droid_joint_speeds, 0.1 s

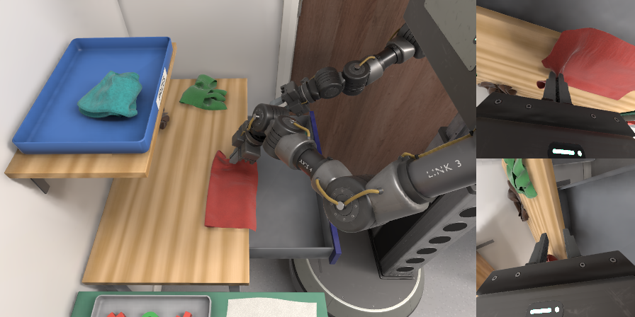R joints -22 19 -24 107 22 -28 -77, 404 -259 817, 82 0 -57, -57 0 -82, 30. L joints 31 -2 -66 71 -9 -69 78, 521 -62 812, 47 -8 -88, -1 100 -10, 3. Torso joints 882. Base. Camera 477 516 1557, 3 -61 -79, -100 -2 -2

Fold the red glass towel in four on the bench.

[0.00, 0.00, 0.00, 0.00, 0.00, 0.00, 0.00, 0.73, -0.14, 0.22, 0.27, 0.41, -0.16, 0.05, -0.04, 0.99, 0.000, 0.000, 0.000, 0.00]
